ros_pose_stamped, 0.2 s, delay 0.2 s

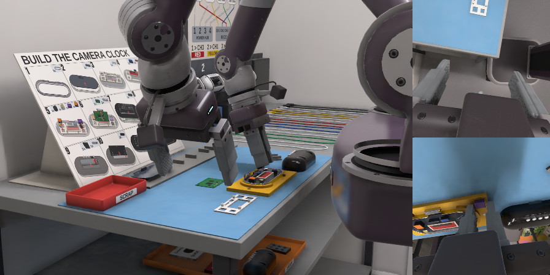R 348 -349 811, -34 4 -94, -11 -99 0, 18. L 336 77 900, -5 -50 -87, -99 11 -1, 94. Base. Camera 71 734 1089, 35 -92 -20, -93 -35 0
right_pose: {position: {x: 0.3480, y: -0.3492, z: 0.8110}, orientation: {x: -0.983, y: 0.054, z: 0.173, w: 0.010}}
right_gripper: {position: 0.0181}
left_pose: {position: {x: 0.3361, y: 0.0768, z: 0.8999}, orientation: {x: 0.644, y: -0.720, z: 0.174, w: 0.190}}
left_gripper: {position: 0.0939}
base: {forward: 0.0000, left: 0.0000, turn_left: 0.000}

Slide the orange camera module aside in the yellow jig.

right_pose: {position: {x: 0.3469, y: -0.3334, z: 0.8282}, orientation: {x: -0.983, y: 0.054, z: 0.173, w: 0.010}}
right_gripper: {position: 0.0184}
left_pose: {position: {x: 0.3363, y: 0.0768, z: 0.8999}, orientation: {x: 0.644, y: -0.720, z: 0.175, w: 0.190}}
